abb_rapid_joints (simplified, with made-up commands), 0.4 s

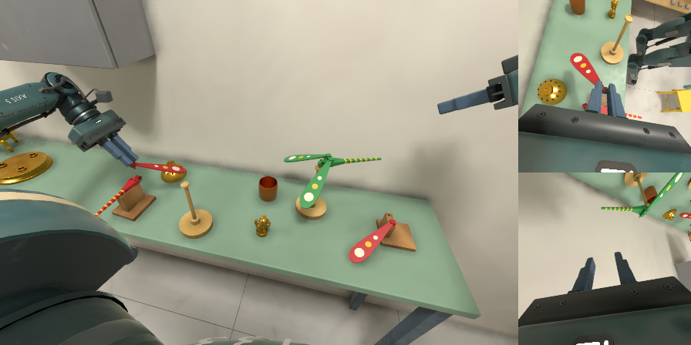R joints 71 8 -17 70 -122 93 153, 640 -67 1123, 39 67 -63, -86 51 1, 36. L joints 53 92 -60 64 -48 96 -104, 340 567 951, 12 -62 -77, -97 -22 3, 11. Torso joints 358. Base. Head 30 40. Camera 103 43 1296, 66 39 -64, 50 -86 0
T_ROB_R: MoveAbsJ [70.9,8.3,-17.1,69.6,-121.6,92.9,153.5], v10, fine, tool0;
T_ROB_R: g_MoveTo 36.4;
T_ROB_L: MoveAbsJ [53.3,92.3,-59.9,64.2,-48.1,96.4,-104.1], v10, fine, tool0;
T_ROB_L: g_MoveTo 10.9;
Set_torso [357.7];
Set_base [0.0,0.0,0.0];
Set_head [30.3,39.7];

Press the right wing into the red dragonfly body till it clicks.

T_ROB_L: MoveAbsJ [51.8,87.8,-60.5,53.2,-51.8,98.8,-114.2], v150, fine, tool0;
T_ROB_L: g_MoveTo 0.3;
Set_base [-0.1,-0.2,0.0];
